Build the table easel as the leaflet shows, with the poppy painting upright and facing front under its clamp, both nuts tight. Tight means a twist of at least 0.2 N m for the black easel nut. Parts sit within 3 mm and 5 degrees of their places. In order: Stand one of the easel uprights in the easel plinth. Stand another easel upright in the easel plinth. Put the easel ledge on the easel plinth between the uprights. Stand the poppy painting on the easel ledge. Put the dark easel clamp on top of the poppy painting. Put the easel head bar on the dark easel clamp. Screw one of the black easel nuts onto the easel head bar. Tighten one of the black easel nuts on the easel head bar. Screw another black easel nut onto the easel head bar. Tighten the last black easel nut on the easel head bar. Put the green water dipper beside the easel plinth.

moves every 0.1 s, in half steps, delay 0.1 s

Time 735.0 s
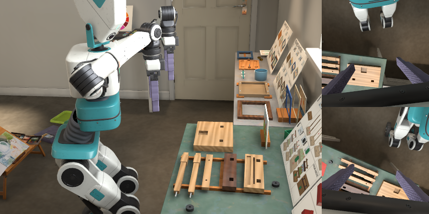C522 R490634579500600500490500600128e442592527 L505631655500600500490500600128e492594722

hold
R500496500 L500496500
R500482500e500482500 L500484500e500482500
R500466500e500466500 L500466500e500466500
R500454500e500456500 L500454500e500456498
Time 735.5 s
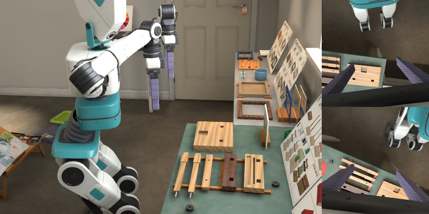C522 R490630579500600500490500600128e442588527 L505627655500600500490500600128e491591721

R500450500e499452502 L500450500e500454498
R500452500e500454502 L500452500e500454498
R500458500e500458500 L500456500e500456500
R500458500e500458500 L500458500e500458500
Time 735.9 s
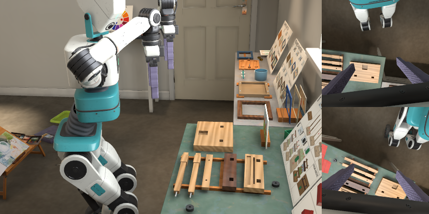C522 R490620579500600500490500600128e442578528 L505616655500600500490500600128e491581721

R500460500e500458500 L500460500e500458500
R500462500e500460500 L500462500e500460500
R500472500e501468498 L500470500e502466501
R500486500e501482498 L500486500e503480503
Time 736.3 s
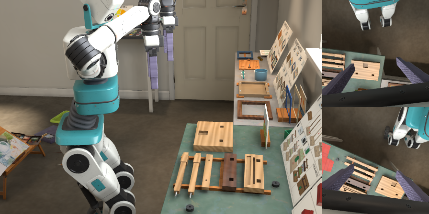C522 R490612579500600500490500600128e442569528 L505608655500600500490500600128e491572721

hold
hold
L500498500
hold
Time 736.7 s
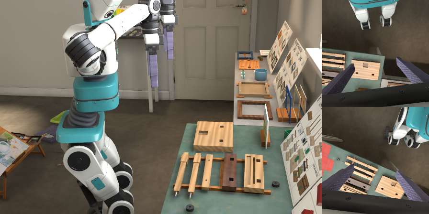C522 R490612579500600500490500600128e442569527 L505608655500600500490500600128e492571722

R500498500
B500500496
B500500488
B500500477
